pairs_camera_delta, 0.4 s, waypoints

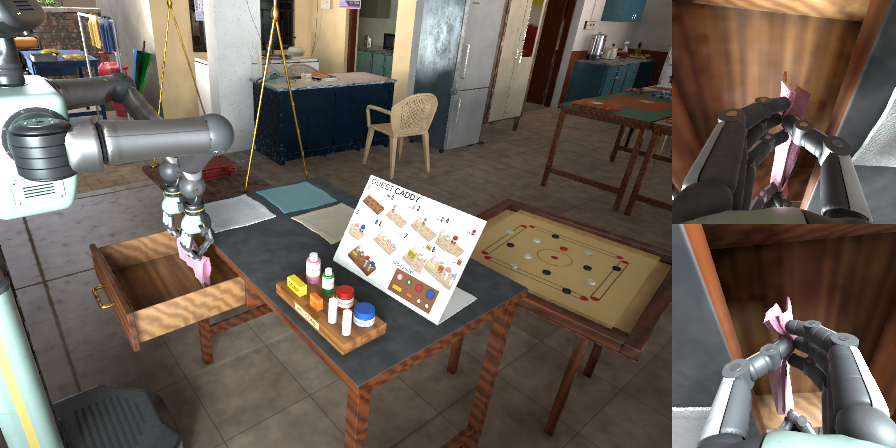R -446 95 1472, -3 90 43, -79 24 -56, 1, tips 0 -1 141, 23 11 144, 0 18 147, -23 10 144. L -551 30 1590, -3 89 45, 79 -25 56, 0, tips 0 8 143, 23 -3 143, 0 -10 148, -23 0 145. Base. Camera 1565, 4 -89 -45

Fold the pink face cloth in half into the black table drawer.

R: position x=-16 y=+39 z=+6 rotation rx=+0.1 ry=+0.0 rz=+0.0 grip=-1 thumb thumb_x=+0 thumb_y=+12 thumb_z=-7 index index_x=+0 index_y=-1 index_z=+0 middle middle_x=+0 middle_y=-15 middle_z=-5 ring ring_x=+0 ring_y=-3 ring_z=-2 | L: position x=-16 y=+37 z=+7 rotation rx=+0.1 ry=+0.0 rz=-0.2 grip=-1 thumb thumb_x=+0 thumb_y=-15 thumb_z=-8 index index_x=+0 index_y=+0 index_z=+0 middle middle_x=+0 middle_y=+16 middle_z=-6 ring ring_x=+0 ring_y=+6 ring_z=-3 | base forward=+0 left=+0 turn_left=+0.0
